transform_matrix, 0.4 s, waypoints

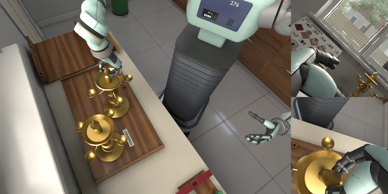R 541 -252 314, 23 -41 -88, -44 77 -47, 23, tips 11 21 104, 20 57 105, 5 56 105. L 416 291 249, 17 -98 9, -98 -18 -9, 81, tips 13 10 103, 18 -89 104, 3 -89 105. Camera 807 71 829, -43 -24 -87, -53 85 2
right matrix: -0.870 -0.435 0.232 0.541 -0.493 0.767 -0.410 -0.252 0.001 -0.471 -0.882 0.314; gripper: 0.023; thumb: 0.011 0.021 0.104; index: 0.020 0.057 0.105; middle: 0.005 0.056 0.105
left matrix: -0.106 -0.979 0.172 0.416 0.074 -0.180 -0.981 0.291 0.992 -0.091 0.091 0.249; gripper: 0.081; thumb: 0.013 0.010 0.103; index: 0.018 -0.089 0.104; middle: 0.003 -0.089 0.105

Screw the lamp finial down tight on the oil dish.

right matrix: -0.938 0.309 -0.155 0.542 0.345 0.829 -0.441 -0.252 -0.008 -0.467 -0.884 0.315; gripper: 0.008; thumb: 0.017 0.035 0.101; index: 0.019 0.050 0.104; middle: 0.005 0.052 0.103
left matrix: -0.107 -0.979 0.171 0.415 0.074 -0.180 -0.981 0.291 0.991 -0.092 0.092 0.249
